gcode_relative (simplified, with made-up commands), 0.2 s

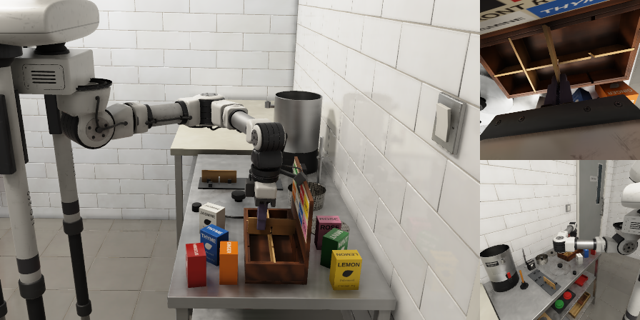R 675 -118 77, -4 1 -100, 1 -100 -1, 3. Base. Camera 590 -1137 607, 3 94 -34, 100 -2 2

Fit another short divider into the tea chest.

G91 G1 X-0.3 Y1.6 Z-4.0 A-0.2 B-0.6 C-1.3 S0.1
